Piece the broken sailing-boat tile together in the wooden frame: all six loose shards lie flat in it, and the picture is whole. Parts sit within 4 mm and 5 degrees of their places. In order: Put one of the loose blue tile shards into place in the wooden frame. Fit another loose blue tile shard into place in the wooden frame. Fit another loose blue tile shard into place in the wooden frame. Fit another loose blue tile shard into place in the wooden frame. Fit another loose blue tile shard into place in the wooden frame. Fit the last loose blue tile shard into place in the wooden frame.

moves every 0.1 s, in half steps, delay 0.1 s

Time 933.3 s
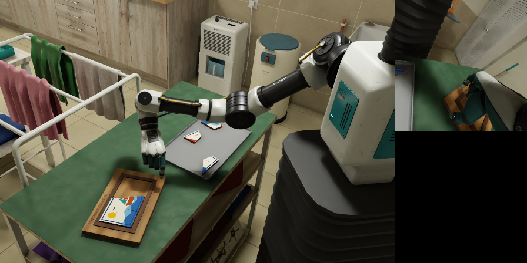C537 R480712477503599488530488405042t515507624i515586625m507543574r490540566l478539559e545660491

R573504617504494502500
R576506620504494502500
R574508619506494502500
R574508619506496500500
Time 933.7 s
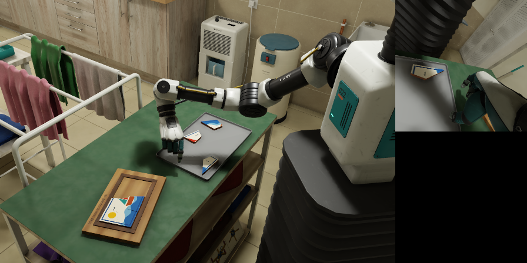C537 R494714501501600492534492406043t515507624i515586625m507543574r490540566l478539559e558660510

R574508619506496500500
R574508621504496502500
R574508621504494502500
R572506619506494502500
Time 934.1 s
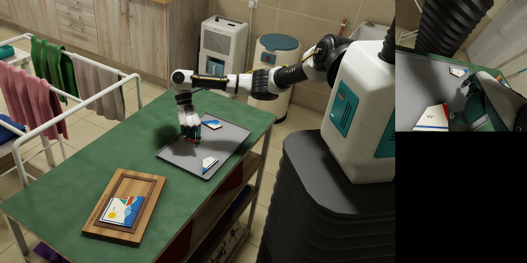C537 R508717526501600495537495407043t515507624i515586625m507543574r490540566l478539559e569654525

R569506613
R562504599504496500500
R553502582504496500500
R539500557504496500500
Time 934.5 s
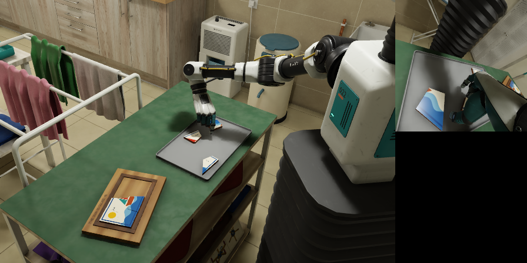C537 R522719550500600498540498408043t515507624i515586625m507543574r490540566l478539559e574646534

R527498538504498500500
R513498517
hold
R502496496
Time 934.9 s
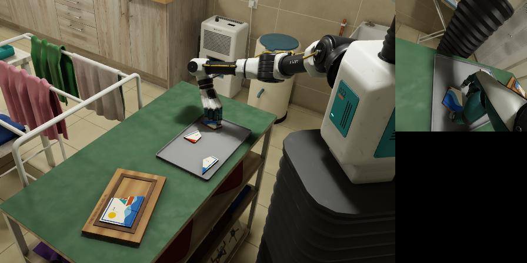C537 R528719560500600500541500409043t515507624i515586625m507543574r490540566l478539559e573644535

hold
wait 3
R502494494
hold
hold
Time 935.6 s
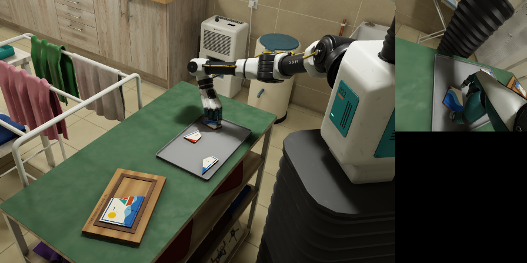C537 R528719559500600500541500409043t515507624i515586625m507543574r490540566l478539559e573645535

hold
R504496496
R504500496
R502504496
R502508496
R502508496
